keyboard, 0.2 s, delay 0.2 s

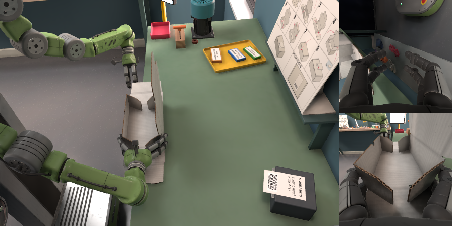R -165 784 626, -1 26 97, 100 0 0, 126, tips 19 -75 144, 18 91 136, -18 90 137, -18 -74 146. L -252 854 1035, 8 70 -71, -9 71 69, 40, tips 18 28 147, 18 -28 147, -18 -28 147, -18 28 147. Base. Camera 1633, -6 72 69, 100 8 0

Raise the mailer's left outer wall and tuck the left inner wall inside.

L> r5 s10
